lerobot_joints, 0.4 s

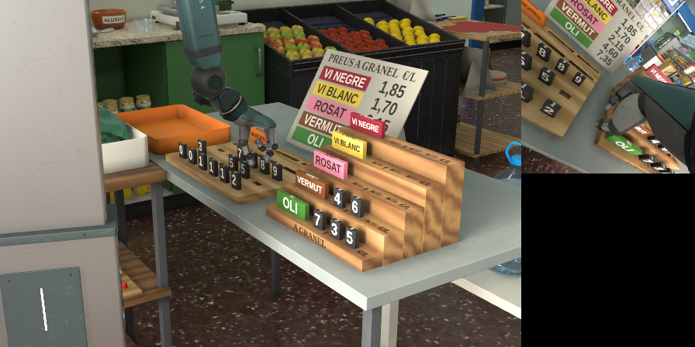R joints 73 46 126 -32 2, 218 -456 894, 3 -6 -100, 27 -96 6, 13, tips 15 27 124, 15 67 126, 6 43 74. Torso joints 746. Base. Camera -1323 -152 1398, 93 -18 -33, -20 -98 -1
{"j1.pos": 72.8, "j2.pos": 45.6, "j3.pos": 126.2, "j4.pos": -32.5, "j5.pos": 1.6, "grip.pos": 13, "thumb_x.pos": 15.0, "thumb_y.pos": 27.4, "thumb_z.pos": 124.2, "index_x.pos": 14.8, "index_y.pos": 67.2, "index_z.pos": 125.8, "middle_x.pos": 5.8, "middle_y.pos": 43.4, "middle_z.pos": 73.9, "t1.pos": 745.5, "forward.pos": 0.0, "left.pos": 0.0, "turn_left.pos": 0.0}

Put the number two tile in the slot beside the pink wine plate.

{"j1.pos": 64.5, "j2.pos": 49.6, "j3.pos": 126.1, "j4.pos": -36.3, "j5.pos": 12.4, "grip.pos": 13, "thumb_x.pos": 15.1, "thumb_y.pos": 27.0, "thumb_z.pos": 124.2, "index_x.pos": 15.0, "index_y.pos": 67.5, "index_z.pos": 125.9, "middle_x.pos": 5.7, "middle_y.pos": 43.7, "middle_z.pos": 74.1, "t1.pos": 745.5, "forward.pos": 0.0, "left.pos": 0.0, "turn_left.pos": 0.0}
